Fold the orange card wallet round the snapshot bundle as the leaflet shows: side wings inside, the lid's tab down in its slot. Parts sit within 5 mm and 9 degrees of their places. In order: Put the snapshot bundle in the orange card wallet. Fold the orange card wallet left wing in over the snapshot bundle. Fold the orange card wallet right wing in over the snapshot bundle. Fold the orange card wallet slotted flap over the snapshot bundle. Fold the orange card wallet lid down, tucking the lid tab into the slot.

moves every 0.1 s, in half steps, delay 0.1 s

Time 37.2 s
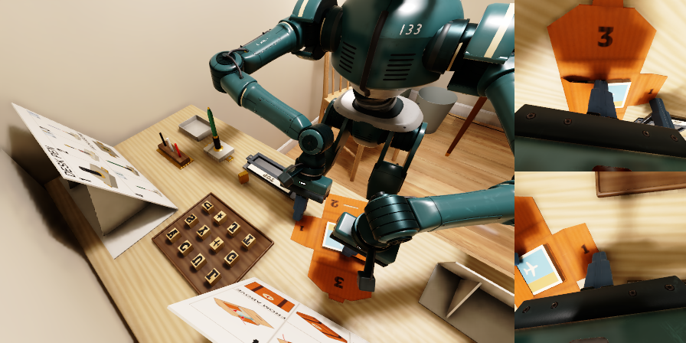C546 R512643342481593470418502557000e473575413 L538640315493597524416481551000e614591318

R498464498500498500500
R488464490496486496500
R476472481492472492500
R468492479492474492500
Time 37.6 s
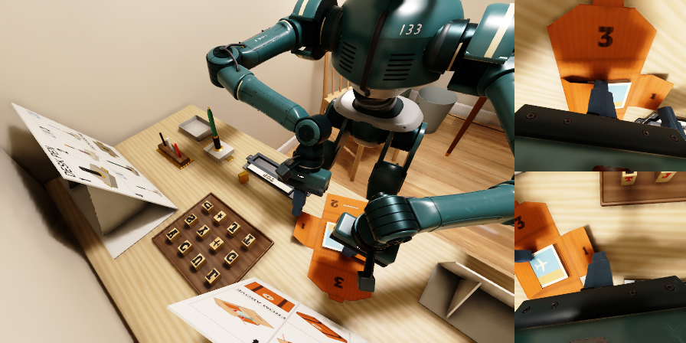C546 R510636341485593467414504552000e471572414 L538640315493597524416481551000e614591318

R472512479494484494500
R484526484
R496528490
R502518494 L500508500
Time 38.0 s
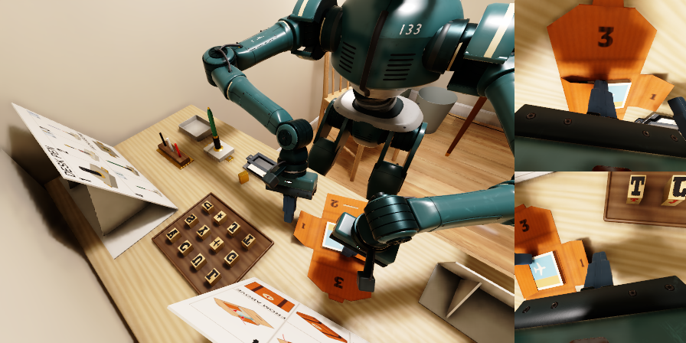C546 R506639337492592462410509542000e468573419 L538640315493597524416481551000e614591318

hold
hold
hold
R506498496498500496500
R512494494498500494500
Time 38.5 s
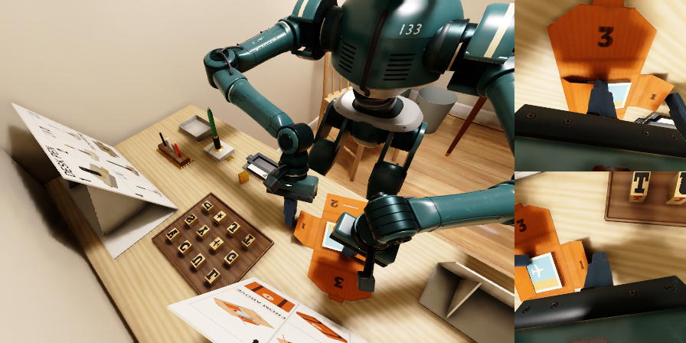C546 R506640337492592462410509542000e469575418 L538640315493597524416481551000e614591318

R514492494496500490500
R512490494494500488500
R512492494492500484500
R516492492490500480500
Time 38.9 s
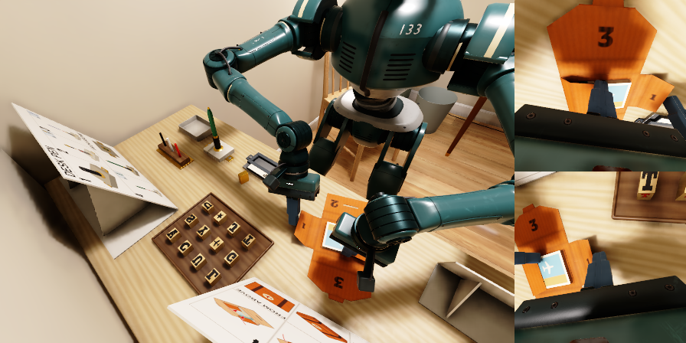C546 R509638336499591459411517542000e468575419 L538640315493597524416481551000e614591318

R518492492489500476500e488510522
R520494490489500474500
R520502490488498478500
R520508490490500482500
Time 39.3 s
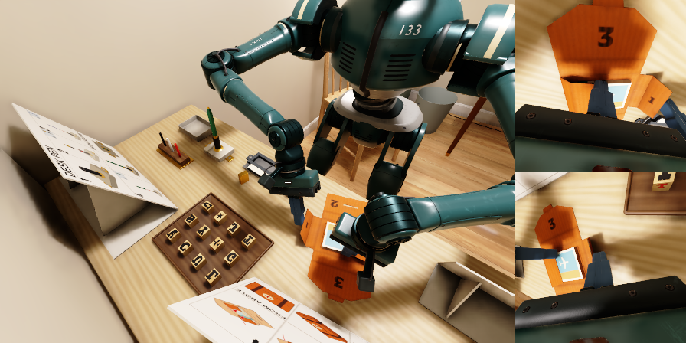C546 R513637334514587452415536540000e466578423 L538640315493597524416481551000e614591318

R514508494494500488500
hold
hold
hold
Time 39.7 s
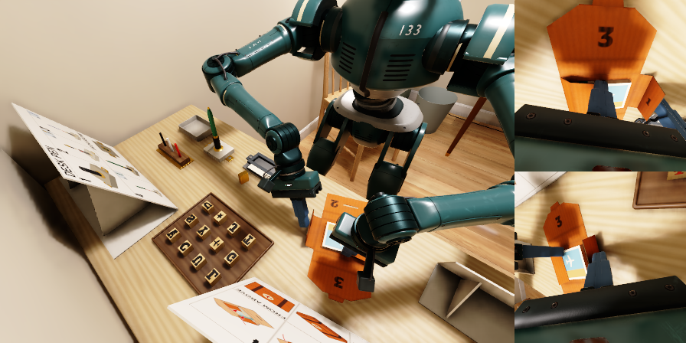C546 R515638333520584449418543538000e466581425 L538640315493597524416481551000e614591318

R500516500 L500506500510500508500
R502530502502500504500 L500506500520500516500
R500528504506500516500 L500506500524500521500
R496516504509502528500 L500506500522500520500
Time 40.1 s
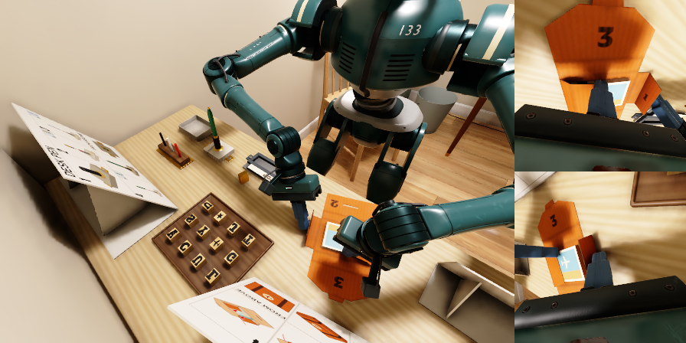C546 R515642334518585450417540539000e466582425 L538640315486593532418470549000e616592318

R496508502511502534500 L502506500514500512500
R496506500513502536500
R498506500515500536500
R500506498515500534500
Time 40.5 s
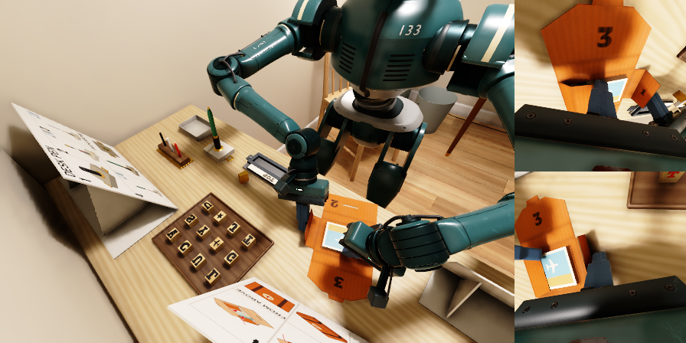C546 R515643334496590457411516542000e470579417 L538639315478589540421460546000e620594319

R506504496515500528500
R508502496514500518500
R508498496
R506494496500500498500
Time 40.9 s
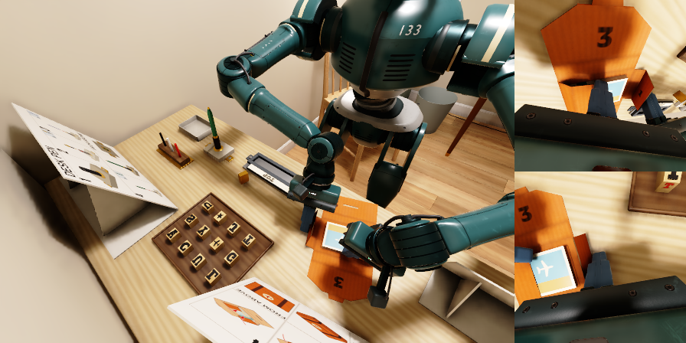C546 R516644334480592466409495542000e478576407 L538639315478589540421460546000e620594319

R504490498494500492500
R504490498488500486500
R504490498484500484500e473502529
R506490498482500484500e477500526
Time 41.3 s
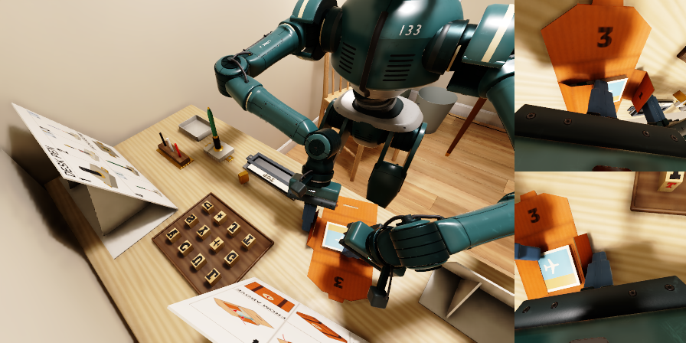C546 R517642333486591461409504542000e476576409 L538639315478589540421460546000e620594319

R504494498488500490500e486504518
R502498498
R500500498500500498500
hold
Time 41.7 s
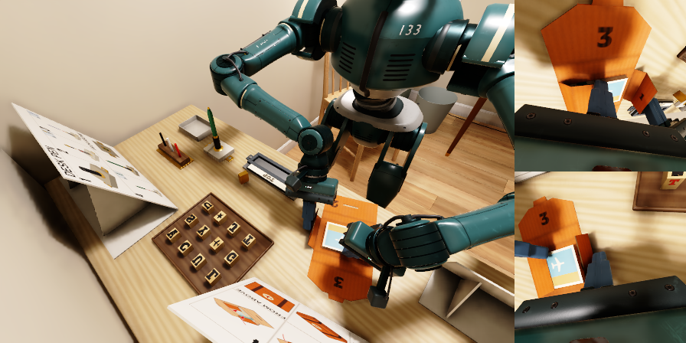C546 R517641333491589455410512542000e473576413 L538639315478589540421460546000e620594319

hold
R510498496490500494500
R518496492482498488500
R524498491480498488500 L500508500
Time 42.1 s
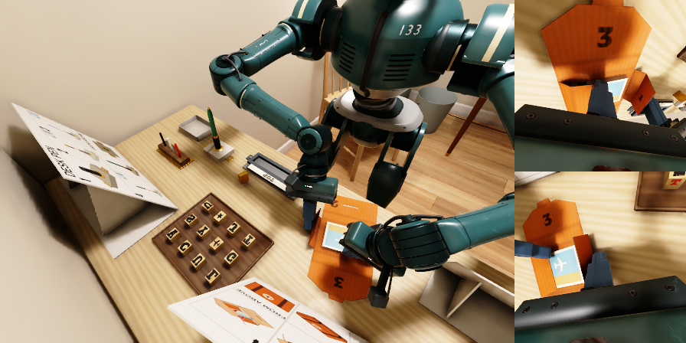C546 R518640333494587451410517541000e472577414 L538639315478589540421460546000e620594319

R524502491482498490500
R520500492484498496500
R510500496488498500500
R494496502494498502500
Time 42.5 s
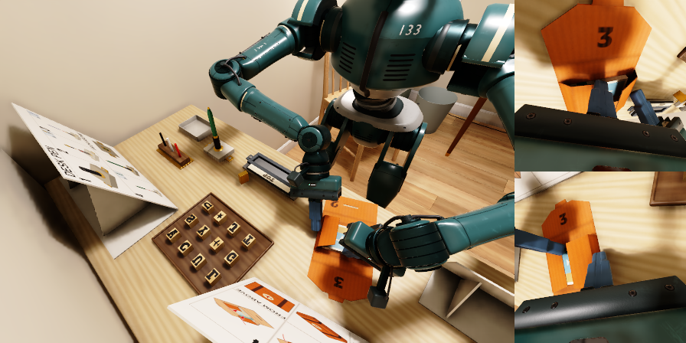C546 R522640331499581441411526537000e471581416 L538639315478589540421460546000e619594319

R478494510
R468490511502500502500
R470490511502500502500
R480492506
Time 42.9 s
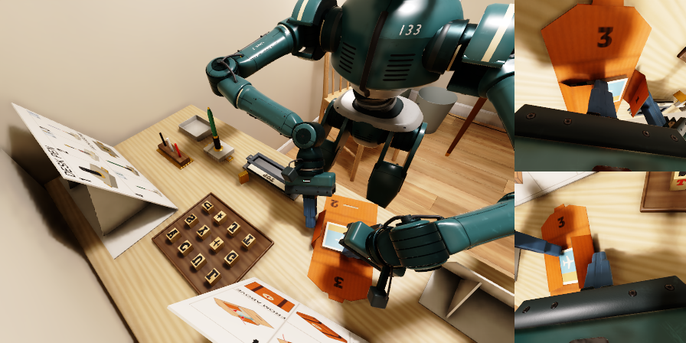C546 R518638333498580440410525536000e469581419 L538639315478589540421460546000e619594319

hold
hold
hold
R504482506502500502500e498482498
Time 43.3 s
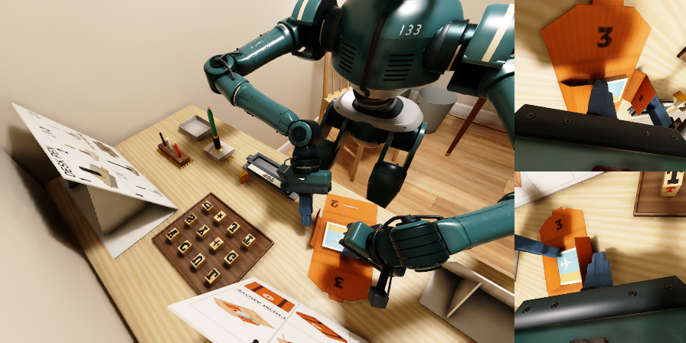C546 R516637333498580440410525536000e468580421 L538639315478589540421460546000e619594319

R508466512502500504500e498472496
R518468508500500506500e504478488
R524484499498500506500e512494480
R532498491496502508500e521504470
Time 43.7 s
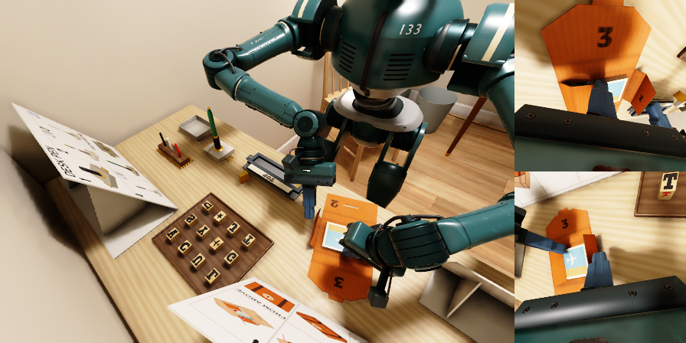C546 R519632335496580441409522536000e468576420 L538639315478589540421460546000e619594319

R534506487494502508500e525506467
R534516487496502512500e531512463
R528520487496502516500e533512463
R524526491500502518500
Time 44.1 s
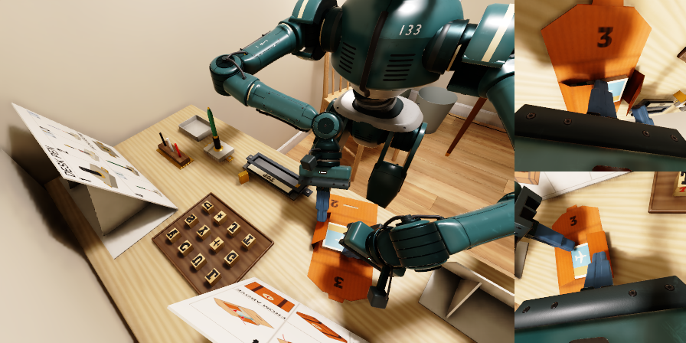C546 R526633333489578438409516537000e472577413 L538639315479589540421460546000e619594319

R516526492502500518500
R508518496
hold
R498502500
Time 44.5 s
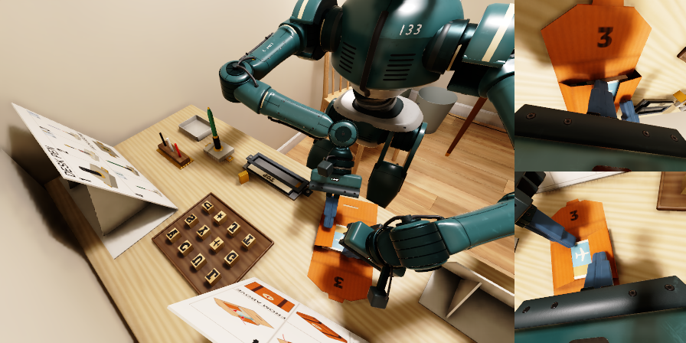C546 R529637331481576438407507537000e479579407 L538639315478589540421460546000e619594319

hold
hold
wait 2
R498504500
hold
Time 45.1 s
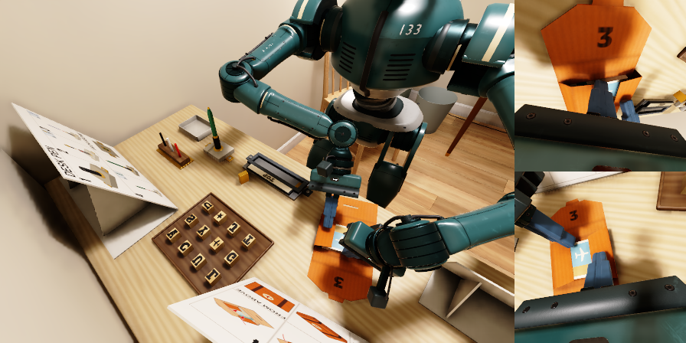C546 R529637331481576438407507537000e478579407 L538639315478589540421460546000e619594319

hold
hold
hold
R500506498
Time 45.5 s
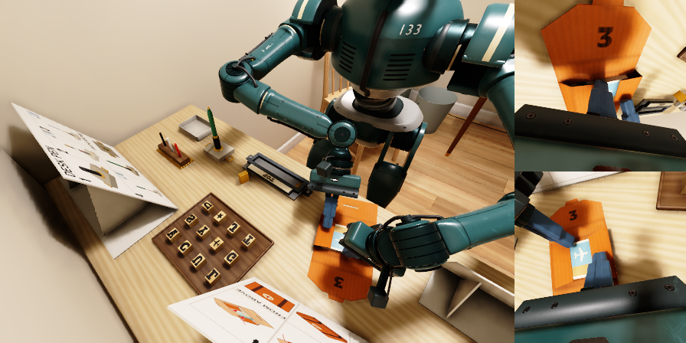C546 R529638332481576438407507537000e478579407 L538639315478589540421460546000e619594319

R500508498
R500508498 L500502500
L500494500498498498500
L502488500494486494500
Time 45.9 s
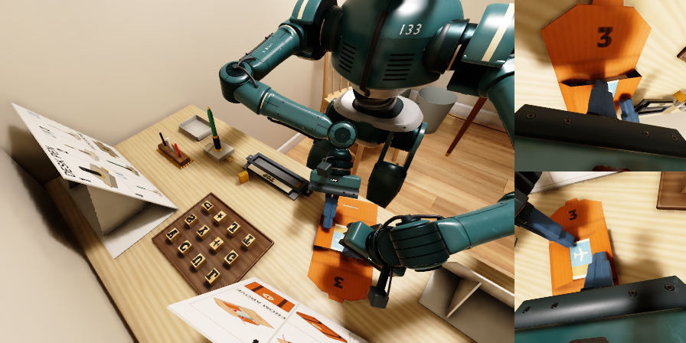C546 R529638331481576438407507537000e478580407 L538639315478589540421460546000e619594319

L504482498488474490500
L504478496484468488500
L504476494484470486500
L504466492484488486500
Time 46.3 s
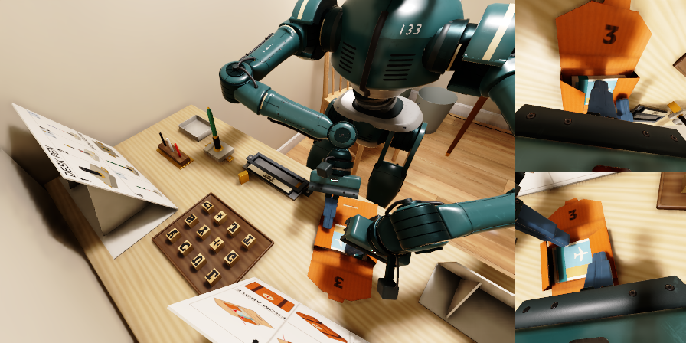C546 R529638331481576438407507537000e479580407 L538636315479593530412469536000e621592318

L504462492484504486500
L500472494490508492500
hold
L500500498500502498500
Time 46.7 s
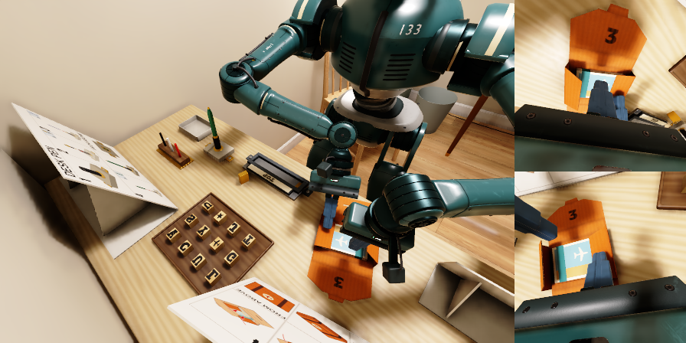C546 R529638331481576438407507537000e479580407 L539629314487597520409481536000e619587316

hold
hold
L522498492498500502500
L544494485
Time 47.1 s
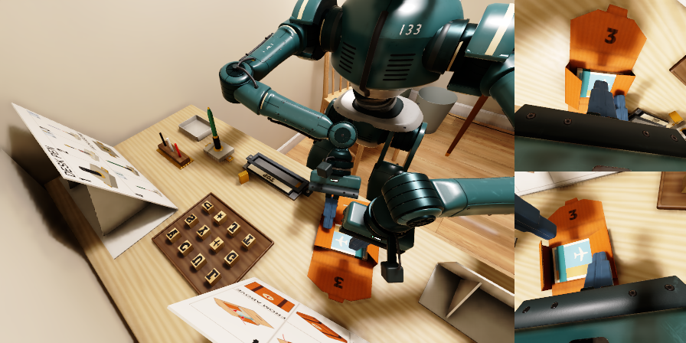C546 R529638331481576438407507537000e479580407 L539629314488597520409481536000e618587316

L552500481496498502500
L546510483
L528522489498500502500
L510528496500500500500
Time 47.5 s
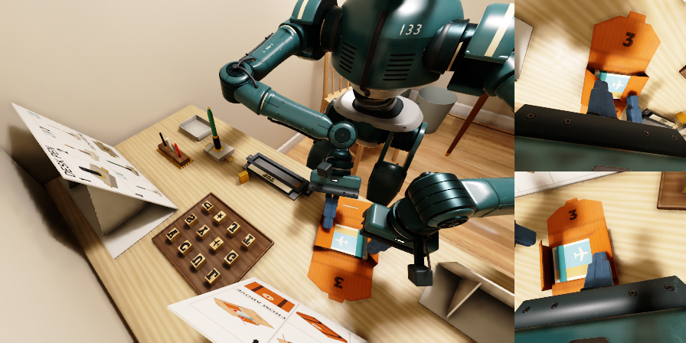C546 R529638331481576438407507537000e479580407 L548629311486598517409481536000e628586316

L494528502500502492500
R498506500 L486526504502502486500
L484524504500500482500
L490524504498500482500
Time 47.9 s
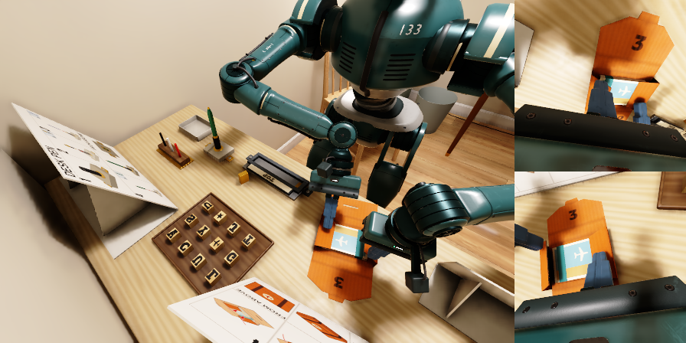C546 R529638331481576438407507537000e479580407 L549635311491598518408485537000e626588317

L494520502496500484500
L498516500496500490500
L500512500498500494500
hold
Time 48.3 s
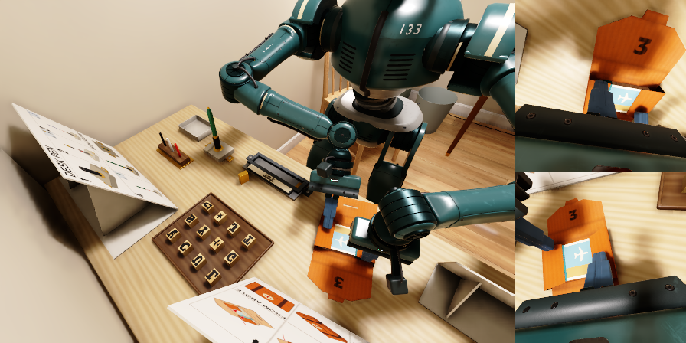C546 R529638331481576438407508537000e478580407 L547638311501599516407495537000e619588317

hold
hold
R506508496
R512508494
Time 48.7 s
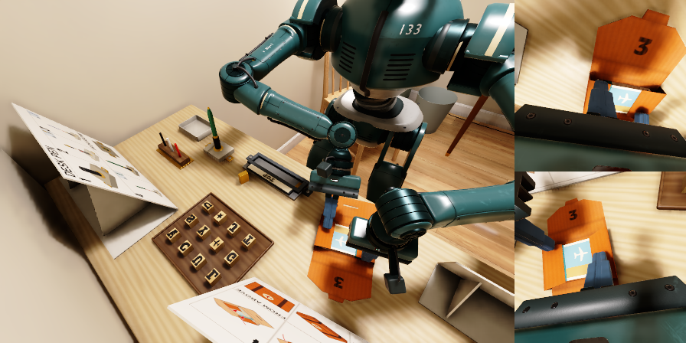C546 R529638331481576438407507537000e478580407 L547638311503599516407497537000e618588317

R516510492
R514512494
R508512496
R502510498
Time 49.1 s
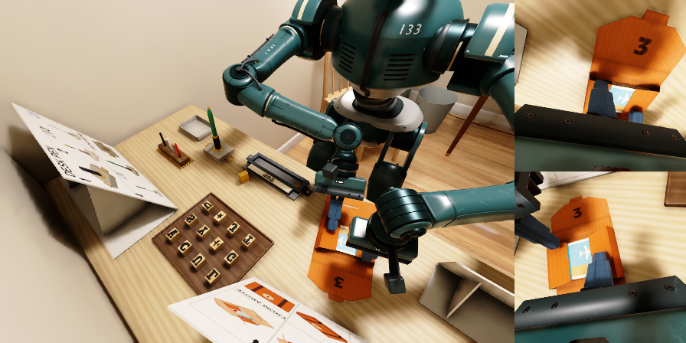C546 R532639330481576438407507537000e481580406 L547638311503599516407497537000e618588317

hold
hold
R494504502
R488502504
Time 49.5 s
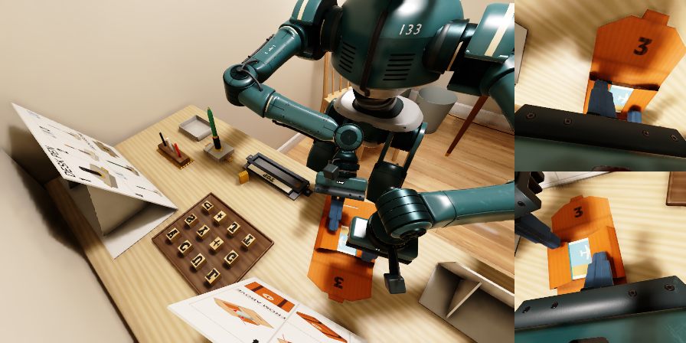C546 R532639330481576438407508537000e481581405 L547638311503599516407497537000e618588317

R482502506 L500502498502500504500
R480504508 L500498496504500508513
R484504506 L498498498504498510500
R492506502 L494500500504498508524
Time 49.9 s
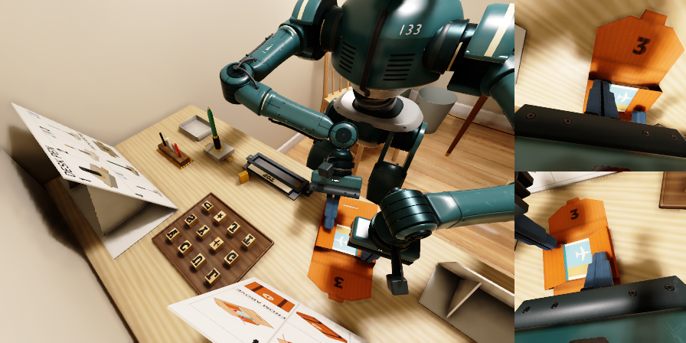C546 R529638331482576438407508537000e479580407 L547638311499599517407493537007e620588317

L490500504
L486500504502500502519
L484500506
L484500506500500500518
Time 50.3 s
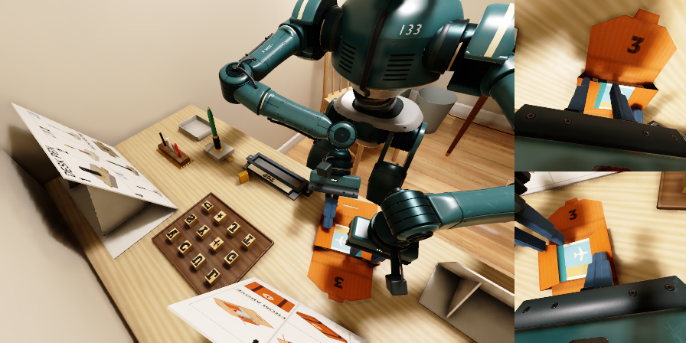C546 R529638332482576438407508537000e478580408 L545637312496598519407490536039e620589317

L486500506
L486500504500500500518
L486500506
L484500506500500502518
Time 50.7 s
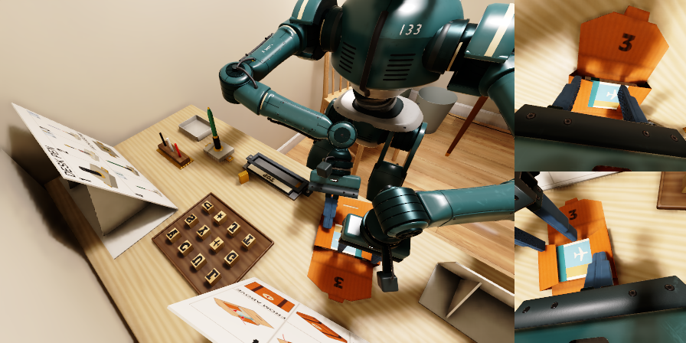C546 R529638332481576438407507537000e478580408 L542637313496598519407490536065e617589317

L484500506
L486500506500500500518
L486502506498500494500
L486506504496500490500
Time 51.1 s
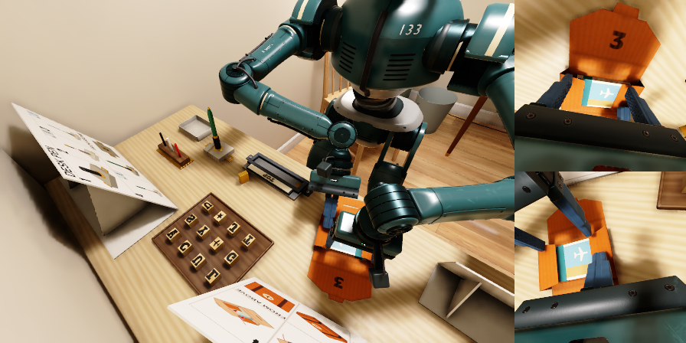C546 R529638332481576438407507537000e478580408 L539637314497598518407490536092e614589317

L486510504494500488500
L490514502494500488500
L494512502496500492500
hold
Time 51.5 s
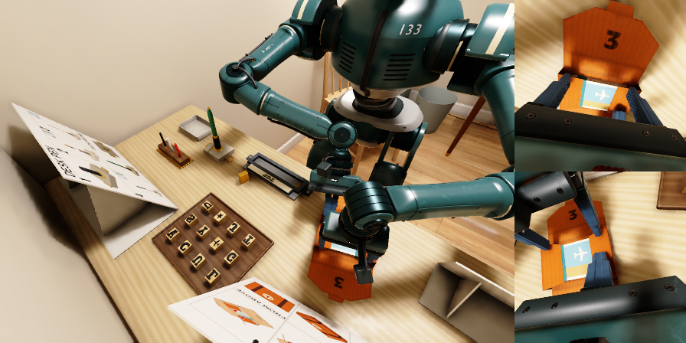C546 R529638332481576438407507537000e478580408 L536638315505599515407500536092e607588318

hold
R500498500
R502490502504500500540
R514484522514500496540
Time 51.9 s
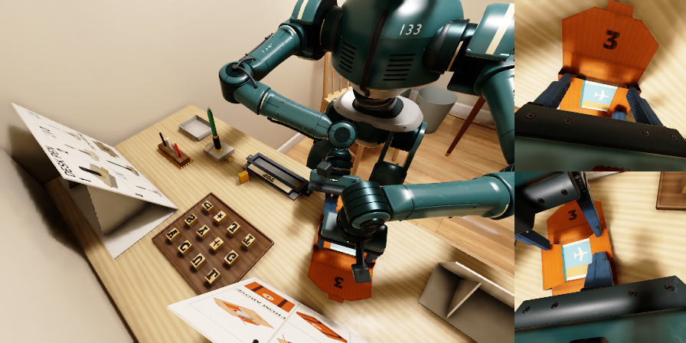C546 R529638332481576438407507537000e478580408 L536638315506599514407500536092e606588318

R529484543526502491540e502476492 L502506498
R537490555532502489537
R541498555534500491500 L502504498
R543502555534500491500
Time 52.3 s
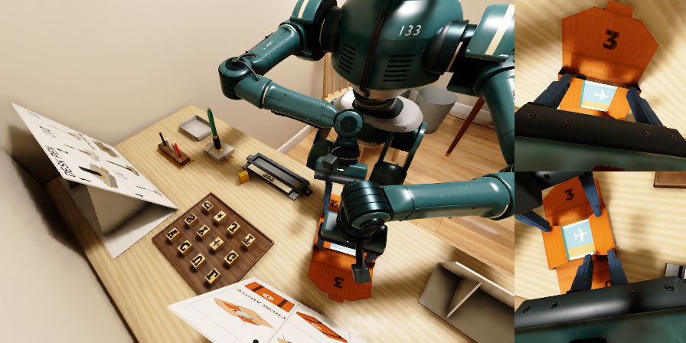C546 R534635341486587453408506539029e479576406 L536638315506599514407500536092e606588318

R545506555534502489500
R545510555534502489500 L504504498
R545514553534502489500
R541520547534502491500
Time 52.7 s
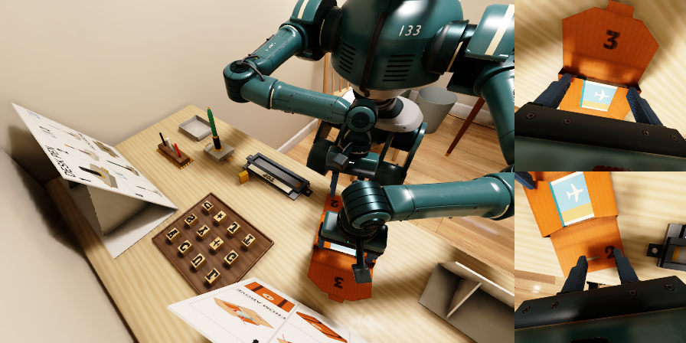C546 R544637352492597476409503541043e482577403 L536638315506599514407500536092e607588318

R535524541534502491500
R525528533534502489500 L502508498
R516528522532500489500
R506524510520500494500 L502510498
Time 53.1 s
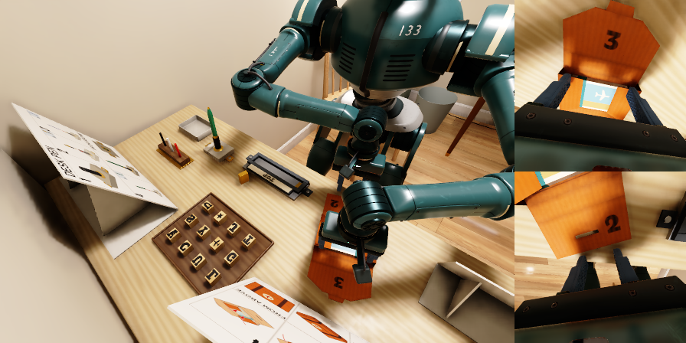C546 R550642360500600500409499543043e487581401 L536638315505599514407500536092e607588318

R502518502
R500512500
R500510498
hold
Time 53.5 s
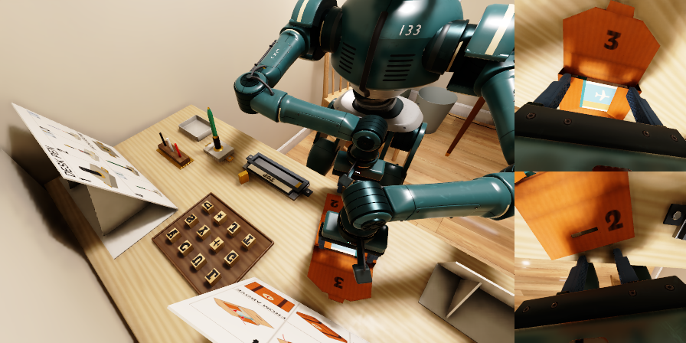C546 R551644361501600506409498542043e488584400 L536638315506599514407500536092e607588318

hold
R496508496
R494506490
R492504486
R490504484
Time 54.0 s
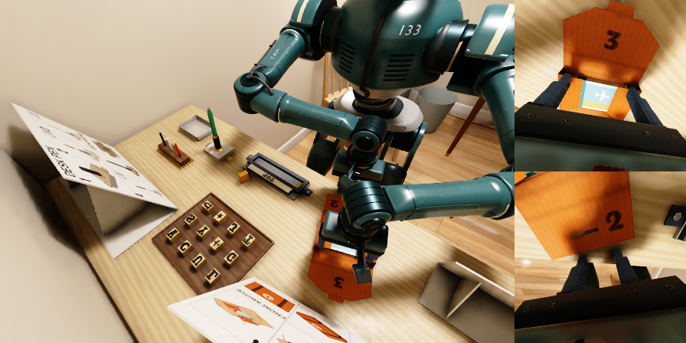C546 R551644361502600506409499542043e488584400 L536638315505599514407500536092e607588318

R492502488
R496500494500502500500
R496498496496502494500
R496498496492502488500
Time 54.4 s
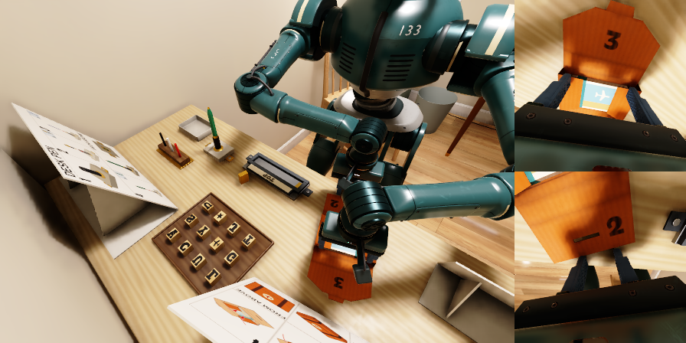C546 R550644359502600507409499542043e489584400 L536638315505599514407500536092e607588318

R498498496490502484500 L502508500
R498498494490500484500
R496498494494492488500
R494498492496484494500
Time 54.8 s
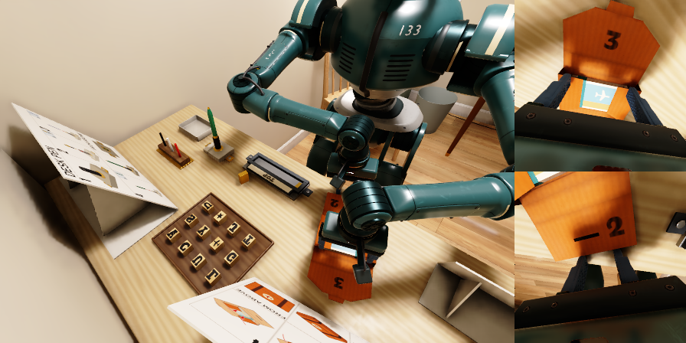C546 R550644359513599501410512541043e484586404 L536638315505599514407500536092e607588318

R494496494494488504500
R496492494492496514500
R496488492490502520500
R496486490488504520500
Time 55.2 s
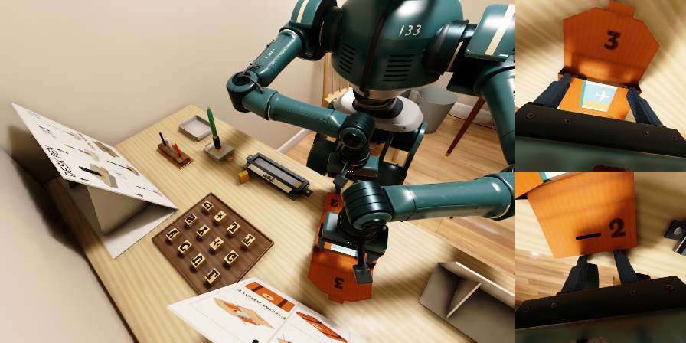C546 R550642359509600499407509535043e483585404 L536638315505599514407500536092e607588318

R496490490
hold
R496500494498500502500
hold
R496498494496502504508
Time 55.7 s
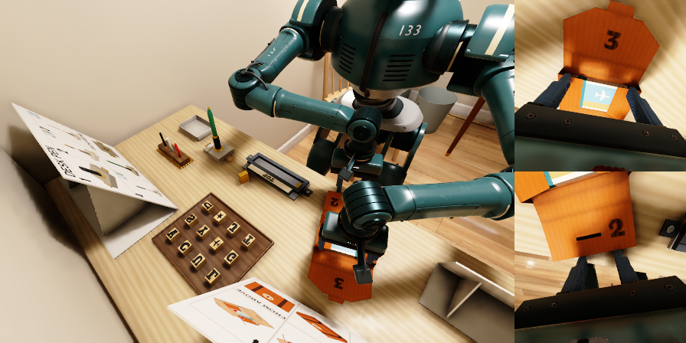C546 R549641358502600495407504536044e485582402 L536638315505599514407500536092e607588318

R496492490486502510500
R494484486474504517519
R494478478466502519500
R493474470464502517520
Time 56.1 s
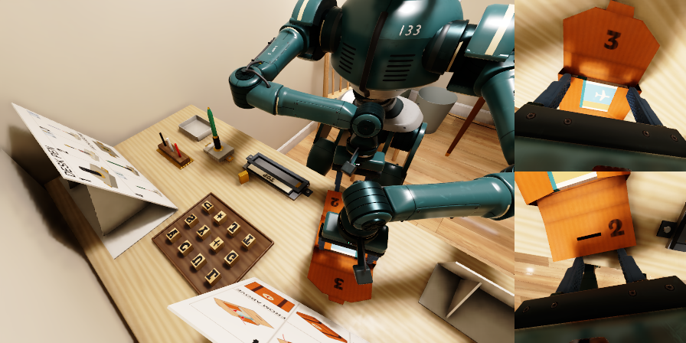C546 R549639357496599487407501537059e486580401 L536638314505599514407500536092e607588318

R491476462466502513500
R491480460472500511518
R493486460478500510500e506478492
R493492462484500506508e510488492
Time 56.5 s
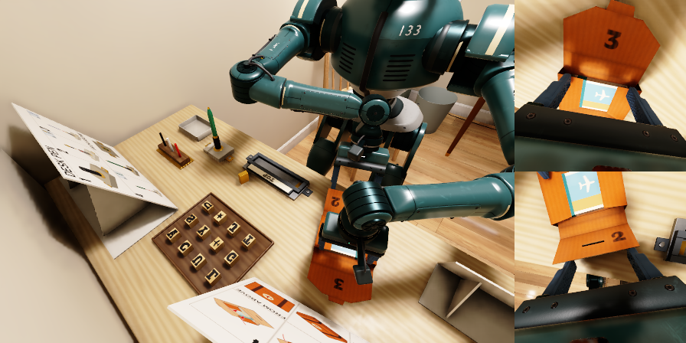C546 R548635351486593465407500537088e487576400 L536638314505599514407500536092e607588318

R495516470e506504496
R494542480502500498500
R496548492514500494500
R496540496524500491500
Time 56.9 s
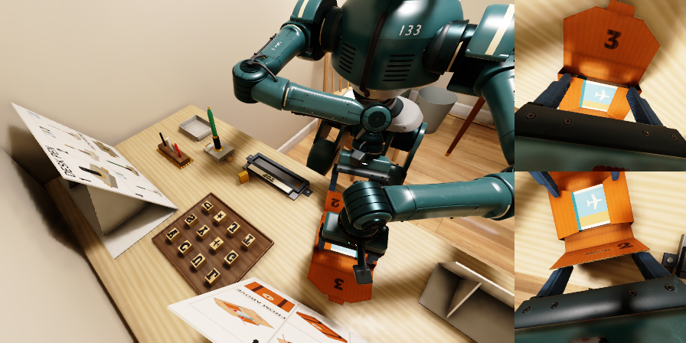C546 R547637345484590459407500537096e488576399 L536638314505599514407500536092e607588318

R500528498530500489500
R500518498530500487500
R498510494520500492500
R496504490
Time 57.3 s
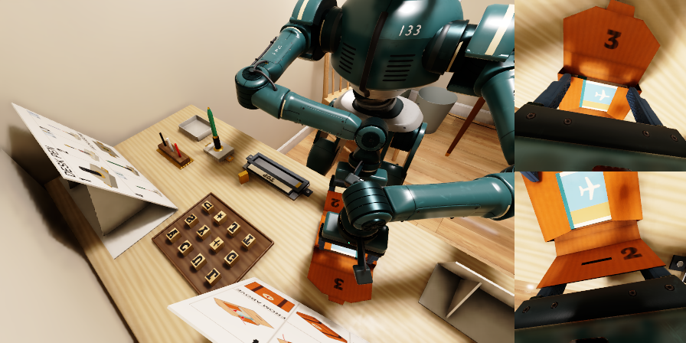C546 R546644344491597478407500537096e489580398 L536638314505599514407500536092e607588318

R496498490494500502500
R496494492488502504500
R496490494482502508500
R496488492478500510500
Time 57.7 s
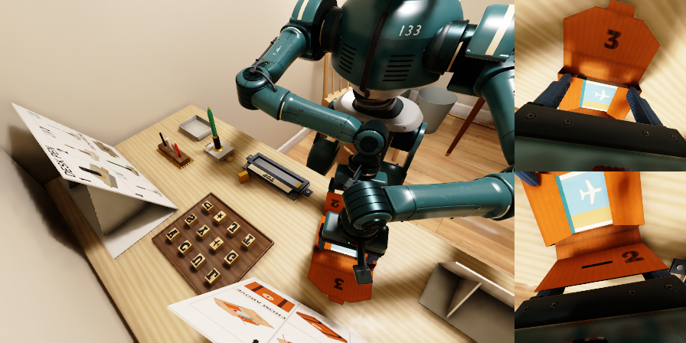C546 R546644343491597477407500537096e490579398 L536638314505599514407500536092e607588318

R496492494484500506500
R498496496492500502500
hold
hold
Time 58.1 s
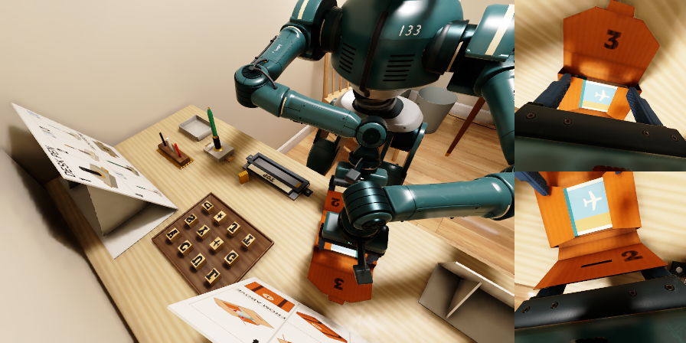C546 R545642342487593467407500537096e489578399 L536638314505599514407500536092e607588318

R496496492490502504500
R494494484480502510500
R492494480476502509500
R492496482480500508500
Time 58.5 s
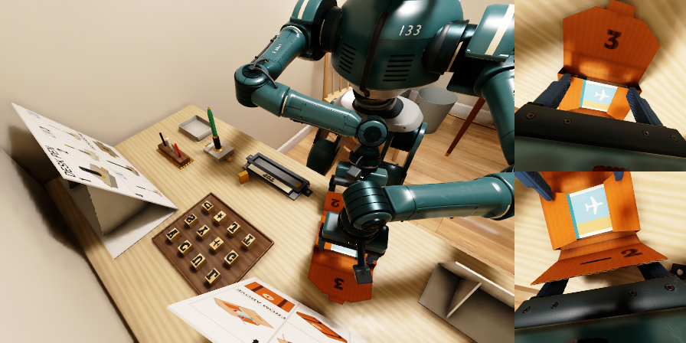C546 R545641341484590460407500537096e489578398 L536638314505599514407500536092e607588318

R492488484486500506500
R494476484490502506500
R492472480492502504500
R491476474494500502500
